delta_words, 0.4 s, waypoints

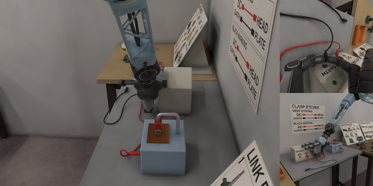R 21 503 919, 8 77 63, 14 -64 76, 4, tips 0 -17 158, 30 122 160, 0 10 160, -30 126 155. Camera 547, -2 46 89, 100 5 0

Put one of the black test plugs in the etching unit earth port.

R right 2 down 1 ccw 1 tipleft 1 close 4t500503498i500502499m500495497r500499501
